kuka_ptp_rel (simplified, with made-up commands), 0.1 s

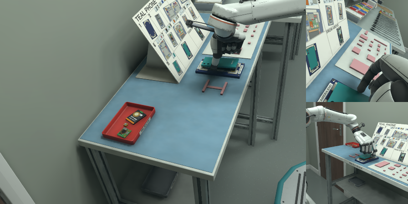R joints -12 6 94 -69 98 81, 600 -36 32, 17 0 -99, -1 -100 0, 31, tips 22 31 159, 23 102 161, 9 64 90, -15 61 80, -31 59 73. Torso joints 281. Base. Camera 300 975 710, 41 -66 -63, -90 -41 -15

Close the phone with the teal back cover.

PTP_REL {A1 -0.05, A2 0.22, A3 0.05, A4 -0.05, A5 0.16, A6 0.51}
GRIP(15.0)
